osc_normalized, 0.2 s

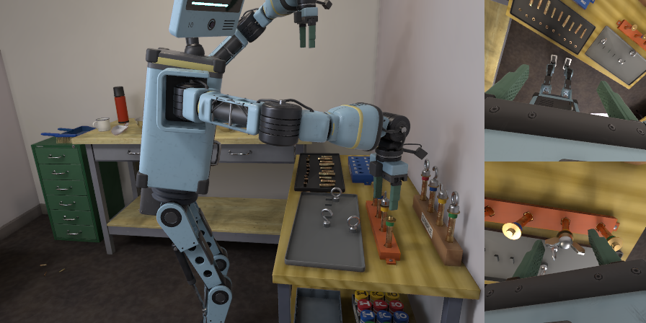R 540 -458 119, 0 0 -100, 7 -100 0, 71. L 453 26 537, 1 0 -100, 0 -100 0, 110. Base. Camera 71 -1334 558, 8 95 -31, 99 -10 -6

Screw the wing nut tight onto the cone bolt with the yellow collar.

[0.001, -0.001, -0.002, 0.001, -0.002, 0.618, -0.28, 0.000, 0.000, 0.000, 0.000, 0.000, 0.000, -1.00, 0.000, 0.000, 0.000]
